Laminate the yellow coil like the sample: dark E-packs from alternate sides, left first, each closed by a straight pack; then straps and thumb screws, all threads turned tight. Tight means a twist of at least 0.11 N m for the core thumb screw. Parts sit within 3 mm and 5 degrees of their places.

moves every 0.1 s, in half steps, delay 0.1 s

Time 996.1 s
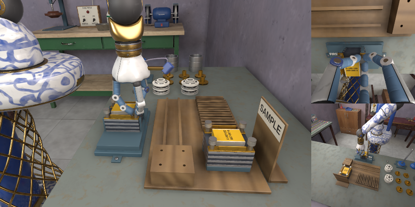C528 R482562368500600501443500418008t500486645i512501643m494508643e456448425

R496498495499536502500t501531477i460493468m523469470
R496498495497542501500t502531477
R495498497497542501500t502531477i460494468m522469470
R495498497500526500500t502532477m522468470
R496496495500510500500t502532477
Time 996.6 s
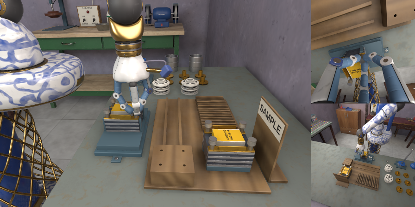C528 R482562368500600500421500439008t500485645i512501643m494508643e457450427

Rt502532477i460495468m522467469
Rt502532477
Rt501525484i467493476m520473477
R500496500500504500500t500509495i489497494m508492494
R503494502500506500500t500499500i501498500m500501500
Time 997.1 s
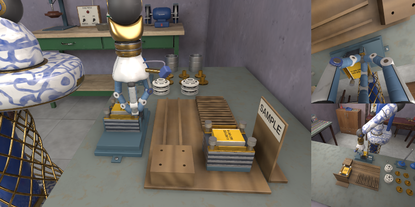C528 R482562368500600500420500440008t500485645i511503643m493507644e457450427

R503494502500508500500i502499500m499501500e500506512
R503494502500504500500t500498500i501500500m499500500
R502496501500482500500
R500500500500454500500m500498499
R500500500500424500500t500501500i500499499m501497498
